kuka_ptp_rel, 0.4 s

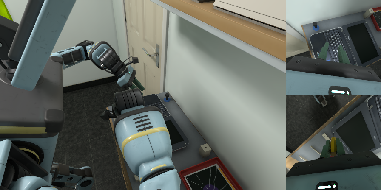R joints 123 43 -86 131 -80 93 -67, 362 -148 142, 0 1 -100, 42 91 1, 19. L joints 100 49 -68 132 -122 77 49, 487 127 146, 55 -33 -77, -52 -86 0, 31. Torso joints 410. Base. Camera 290 -484 663, 24 72 -65, 94 -35 -3

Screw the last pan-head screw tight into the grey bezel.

R: PTP_REL {A1 -1.81, A2 -0.11, A3 1.79, A4 0.07, A5 -0.64, A6 1.55, A7 -48.25}
R: GRIP(0.0)
L: PTP_REL {A1 0.12, A2 0.01, A3 0.09, A4 0.02, A5 0.12, A6 0.07, A7 -0.01}
